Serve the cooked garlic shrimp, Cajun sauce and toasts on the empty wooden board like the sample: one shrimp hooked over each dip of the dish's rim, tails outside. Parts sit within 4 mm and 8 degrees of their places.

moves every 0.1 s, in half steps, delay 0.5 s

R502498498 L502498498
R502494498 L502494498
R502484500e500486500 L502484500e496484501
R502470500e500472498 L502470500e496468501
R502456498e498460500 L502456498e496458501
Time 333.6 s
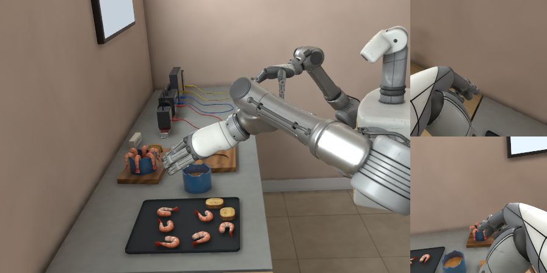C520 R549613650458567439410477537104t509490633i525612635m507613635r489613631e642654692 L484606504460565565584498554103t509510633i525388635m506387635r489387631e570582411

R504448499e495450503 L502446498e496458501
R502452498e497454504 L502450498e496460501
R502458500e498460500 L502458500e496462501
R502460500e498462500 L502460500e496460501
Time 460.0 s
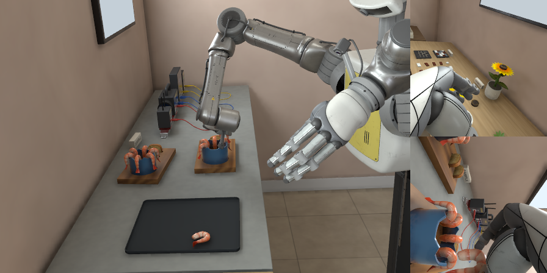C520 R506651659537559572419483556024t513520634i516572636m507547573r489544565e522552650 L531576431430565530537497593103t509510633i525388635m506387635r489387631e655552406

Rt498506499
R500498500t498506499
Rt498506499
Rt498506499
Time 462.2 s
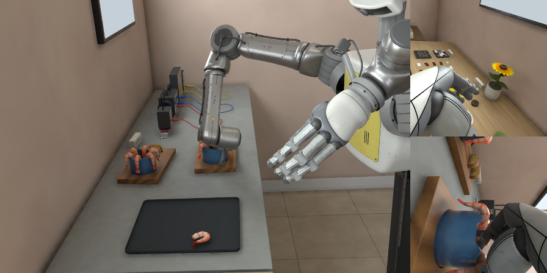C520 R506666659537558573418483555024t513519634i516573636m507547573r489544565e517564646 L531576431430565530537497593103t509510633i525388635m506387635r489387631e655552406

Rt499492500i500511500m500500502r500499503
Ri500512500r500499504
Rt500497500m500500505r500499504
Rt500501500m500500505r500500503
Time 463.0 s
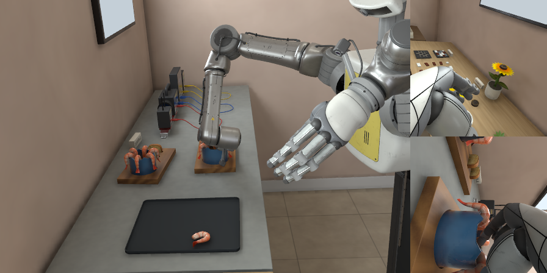C520 R506667659537558572418483555040t512510634i516585636m507547575r489543569e517564646 L531576431430565530537497593103t509510633i525388635m506387635r489387631e655552406

hold
R506492499
R508484497
R506470499
R502458498
R501450496498500502500
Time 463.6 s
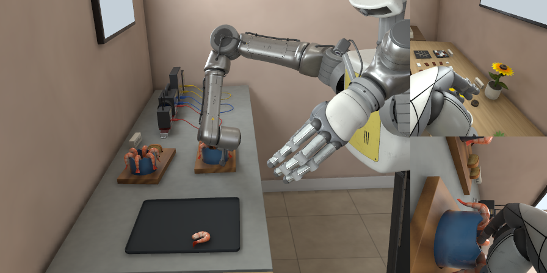C520 R506667659537558572418483555037t513514634i516587636m507547580r489543571e517564646 L531576431430565530537497593103t509510633i525388635m506387635r489387631e655552406

R500450488495502503500t500499500i500501500
R496458467486506510500
R494468445477508519500
R492478428472508528500
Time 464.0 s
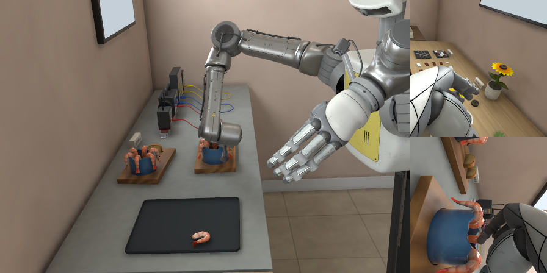C520 R507662659536558572418483555037t513514634i516587636m507547580r489543571e518561647 L531576431430565530537497593103t509510633i525388635m506387635r489387631e655552406

R493486422467510536500
R495492423466510540500
R494496426466506542500
R496498429466504544500
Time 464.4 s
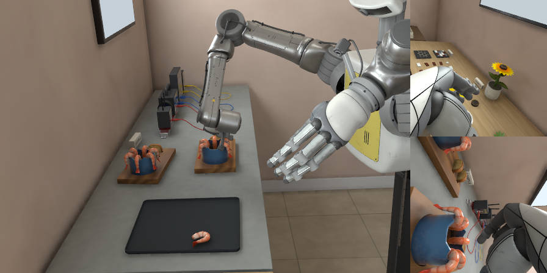C520 R506653653534566567421482558038t512513634i516588636m507547580r489543571e522552650 L531576431430565530537497593103t509510633i525388635m506387635r489387631e655552406

R497500431468504544500
R497502431468504544500
R496504429468504544500
R496506425465504546500
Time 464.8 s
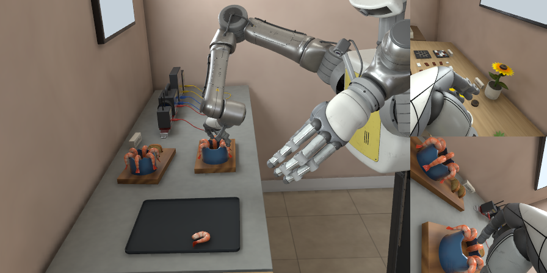C520 R503651635517587547430477568038t512513634i516588636m507547580r489543571e524549651 L531576431430565530537497593103t509510633i525388635m506387635r489387631e655552406

R495508419466502544500
R493510408464502541500e459538430
R490514398462504539500e456528397
R489516387463508533500e458520377
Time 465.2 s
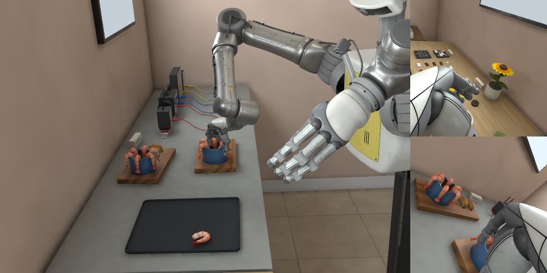C520 R501651618486596524441473576038t512513634i516588636m507547580r489543571e521551648 L531576431430565530537497593103t509510633i525388635m506387635r489387631e655552406

R488516383466510524500e469516375
R484518381472512514500e480520384
R484520381475514509500e487536401
R484522381477516507500e494528398
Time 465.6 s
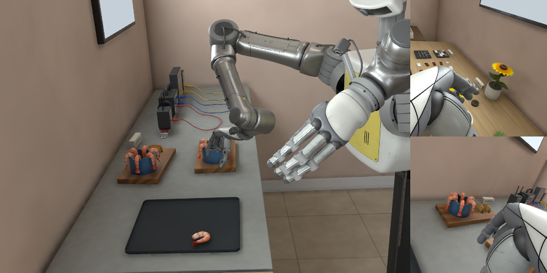C520 R497653598456590500452476584038t512513634i516588636m507547580r489543571e514559638 L531576431430565529537498593103t509510633i525388635m506387635r489387631e655552406

R484526383481518509500e501530387
R486532385484516514500e510542382
R488540393485516518500e521546378
R491546416489512521500
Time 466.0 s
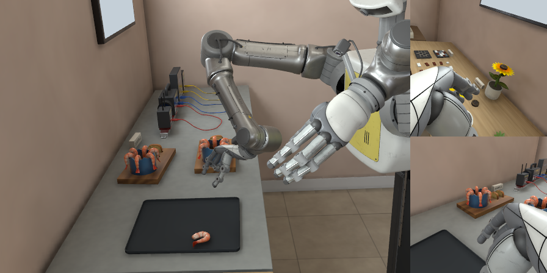C520 R493657571441580485462489592038t512513634i516588636m507547580r489543571e506563610 L531577431430565530537497593103t509510633i525388635m506387635r489387631e655552406

R496550445491506519500
R500546474494502511500
R501536496
R501520504
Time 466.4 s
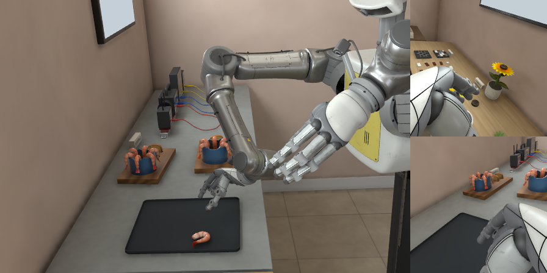C520 R489664544432572483475499597038t512513634i516588636m507547580r489543571e507572586 L531576431430565530537497593103t509510633i525388635m506387635r489387631e655552406

R502506502500500500500
hold
hold
hold
